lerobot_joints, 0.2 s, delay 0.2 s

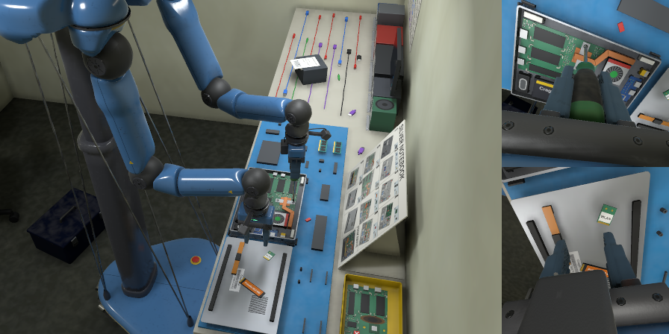R joints 5 1 104 0 -105 -95, 436 -249 110, 0 0 -100, 100 -1 0, 44. L joints -27 22 86 0 -109 -143, 509 -5 169, 0 1 -100, 17 -99 -1, 30. Torso joints 835. Base. Camera 624 -1194 1259, -16 73 -67, 98 20 -1
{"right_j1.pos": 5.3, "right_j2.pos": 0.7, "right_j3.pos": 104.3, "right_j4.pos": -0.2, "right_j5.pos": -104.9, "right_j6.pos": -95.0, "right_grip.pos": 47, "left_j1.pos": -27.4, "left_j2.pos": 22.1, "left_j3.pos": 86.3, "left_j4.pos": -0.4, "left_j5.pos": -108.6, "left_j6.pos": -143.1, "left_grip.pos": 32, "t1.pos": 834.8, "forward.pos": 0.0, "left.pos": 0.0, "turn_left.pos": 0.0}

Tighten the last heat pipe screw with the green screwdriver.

{"right_j1.pos": 5.3, "right_j2.pos": 0.7, "right_j3.pos": 104.3, "right_j4.pos": -0.2, "right_j5.pos": -104.9, "right_j6.pos": -95.0, "right_grip.pos": 47, "left_j1.pos": -27.2, "left_j2.pos": 22.0, "left_j3.pos": 86.2, "left_j4.pos": -0.1, "left_j5.pos": -108.4, "left_j6.pos": -167.0, "left_grip.pos": 21, "t1.pos": 834.7, "forward.pos": 0.0, "left.pos": -0.2, "turn_left.pos": 0.0}
